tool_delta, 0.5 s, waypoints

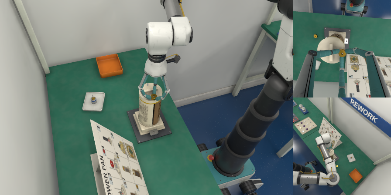R 50 729 600, 1 100 0, -12 0 -99, 18, tips 0 -15 198, 13 9 199, -14 7 199. Base. Camera 979, 2 78 63, 100 -3 0

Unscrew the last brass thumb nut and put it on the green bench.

R500500499501500357485t500517494i478485490m524489490 B500500500
